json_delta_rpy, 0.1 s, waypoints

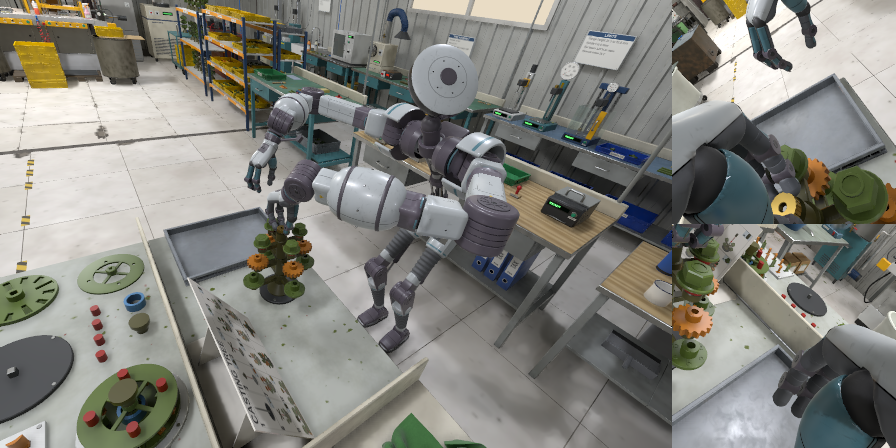R 674 -300 1032, 1 0 -100, 94 34 1, 50, tips 21 23 153, 34 93 154, 9 93 154. L 748 2 1048, 1 0 -100, -14 99 0, 18, tips 23 -37 153, 34 -75 154, 9 -77 154. Base. Camera 1133 718 1643, -53 -63 -57, -81 57 12

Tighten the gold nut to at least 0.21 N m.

{"right": {"position": {"x": 0.5, "y": -0.5, "z": -0.7}, "rotation": {"roll": 0.3, "pitch": -0.2, "yaw": 0.4}, "grip": 0.43, "thumb": {"thumb_x": 0.2, "thumb_y": -0.3, "thumb_z": 0.2}, "index": {"index_x": 0.0, "index_y": 0.1, "index_z": -0.1}, "middle": {"middle_x": 0.0, "middle_y": 0.1, "middle_z": 0.0}}, "left": {"position": {"x": 2.1, "y": -3.9, "z": 0.0}, "rotation": {"roll": -0.7, "pitch": 0.1, "yaw": -34.0}, "grip": 0.03, "thumb": {"thumb_x": -1.0, "thumb_y": -27.1, "thumb_z": -10.0}, "index": {"index_x": -2.1, "index_y": 10.6, "index_z": -4.4}, "middle": {"middle_x": -0.1, "middle_y": 11.0, "middle_z": -5.0}}, "base": {"forward": 0.1, "left": -0.1, "turn_left": 0.0}}
